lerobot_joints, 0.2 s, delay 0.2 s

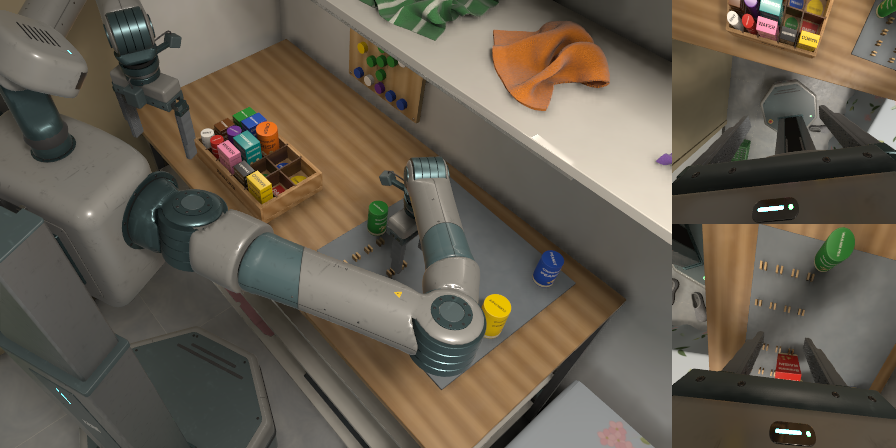R joints 77 92 -83 123 -93 84 -37, 392 -522 136, 0 1 -100, 93 -37 0, 74. L joints 110 12 -72 137 -61 90 -52, 284 10 339, 0 0 -100, 0 -100 0, 128. Torso joints 694. Base. Camera -333 -711 1177, 55 28 -79, 46 -89 0
{"right_j1.pos": 76.6, "right_j2.pos": 92.3, "right_j3.pos": -82.7, "right_j4.pos": 123.5, "right_j5.pos": -92.5, "right_j6.pos": 84.3, "right_j7.pos": -37.0, "right_grip.pos": 58, "left_j1.pos": 110.1, "left_j2.pos": 11.6, "left_j3.pos": -72.4, "left_j4.pos": 136.8, "left_j5.pos": -61.0, "left_j6.pos": 89.7, "left_j7.pos": -51.7, "left_grip.pos": 100, "t1.pos": 693.9, "forward.pos": 0.0, "left.pos": 0.0, "turn_left.pos": 0.0}

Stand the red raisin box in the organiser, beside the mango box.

{"right_j1.pos": 77.2, "right_j2.pos": 98.2, "right_j3.pos": -84.9, "right_j4.pos": 112.7, "right_j5.pos": -91.2, "right_j6.pos": 82.0, "right_j7.pos": -54.2, "right_grip.pos": 58, "left_j1.pos": 110.1, "left_j2.pos": 11.6, "left_j3.pos": -72.3, "left_j4.pos": 136.7, "left_j5.pos": -60.9, "left_j6.pos": 89.7, "left_j7.pos": -51.9, "left_grip.pos": 100, "t1.pos": 693.0, "forward.pos": 0.1, "left.pos": 0.0, "turn_left.pos": 0.0}
